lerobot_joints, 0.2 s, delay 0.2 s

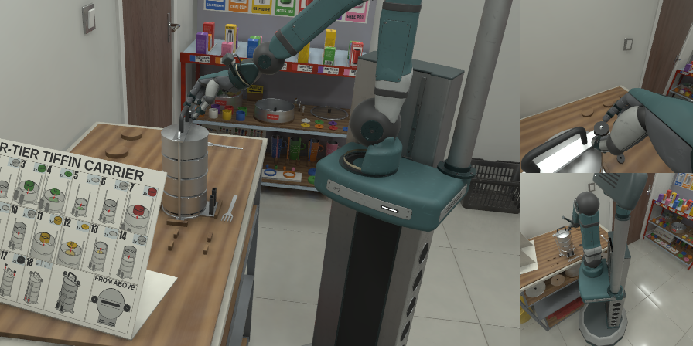R joints 72 -8 144 -8 54, 233 -408 1146, 59 -24 -77, -37 -93 0, 18, tips 15 24 124, 15 70 126, 7 44 72. Torso joints 701. Base. Camera 1176 459 1620, -74 -51 -45, -59 80 6
{"j1.pos": 71.7, "j2.pos": -8.1, "j3.pos": 143.9, "j4.pos": -7.6, "j5.pos": 53.9, "grip.pos": 19, "thumb_x.pos": 14.7, "thumb_y.pos": 23.6, "thumb_z.pos": 124.3, "index_x.pos": 15.4, "index_y.pos": 70.1, "index_z.pos": 125.5, "middle_x.pos": 6.6, "middle_y.pos": 43.5, "middle_z.pos": 71.5, "t1.pos": 700.6, "forward.pos": 0.0, "left.pos": 0.0, "turn_left.pos": 0.0}

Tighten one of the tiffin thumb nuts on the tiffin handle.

{"j1.pos": 71.7, "j2.pos": -8.1, "j3.pos": 143.9, "j4.pos": -7.6, "j5.pos": 53.9, "grip.pos": 27, "thumb_x.pos": 15.6, "thumb_y.pos": 18.6, "thumb_z.pos": 124.3, "index_x.pos": 15.4, "index_y.pos": 75.1, "index_z.pos": 125.5, "middle_x.pos": 6.6, "middle_y.pos": 43.6, "middle_z.pos": 73.6, "t1.pos": 700.6, "forward.pos": 0.0, "left.pos": 0.0, "turn_left.pos": 0.0}
